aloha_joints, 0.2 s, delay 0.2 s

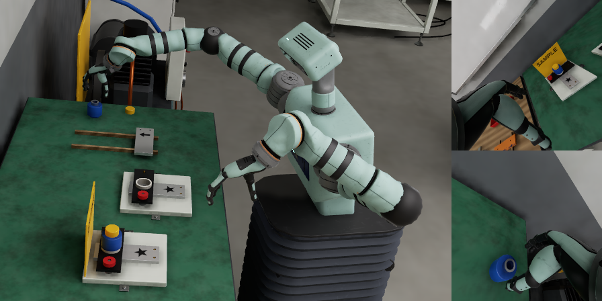R joints 104 77 -103 63 -115 64 -141, 659 -522 92, 0 0 -100, 77 -64 0, 66, tips 13 0 104, 18 79 105, 4 78 105. L joints 106 115 -62 114 131 -95 57, 437 398 292, 0 0 -100, -100 0 0, 81, tips 13 10 103, 18 -89 104, 3 -90 105. Torso joints 172. Base. Camera 844 1564 1121, -27 -82 -50, -96 23 13
[1.851, 2.015, -1.076, 1.982, 2.288, -1.657, 0.989, 1.00, 0.013, 0.010, 0.103, 0.018, -0.089, 0.104, 0.003, -0.090, 0.105, 1.809, 1.345, -1.794, 1.099, -2.003, 1.108, -2.469, 0.82, 0.013, 0.000, 0.104, 0.018, 0.079, 0.105, 0.004, 0.078, 0.105, 0.172, 0.000, 0.000, 0.000]

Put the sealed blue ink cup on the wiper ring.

[1.851, 2.015, -1.076, 1.982, 2.289, -1.657, 0.990, 1.00, 0.013, 0.010, 0.103, 0.018, -0.089, 0.104, 0.003, -0.090, 0.105, 1.778, 1.338, -1.791, 1.101, -2.010, 1.072, -2.434, 0.82, 0.013, -0.001, 0.104, 0.018, 0.079, 0.105, 0.004, 0.078, 0.105, 0.172, 0.000, 0.000, 0.000]
